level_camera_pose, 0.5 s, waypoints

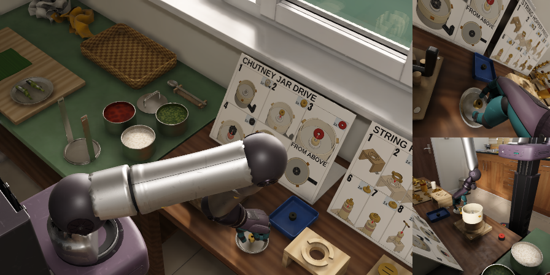R 123 1287 902, 0 100 0, 94 0 34, 20, tips 15 22 125, 15 71 126, 6 44 74, -10 40 66, -21 39 59. Base. Camera 1313, 0 71 71, 100 0 0
R531822475500600500594500534020t500500500i500500500m500500500r500500500l500500500 B500500500

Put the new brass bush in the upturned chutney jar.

R531822475500600500594500534005t500510500i500488500r500500499
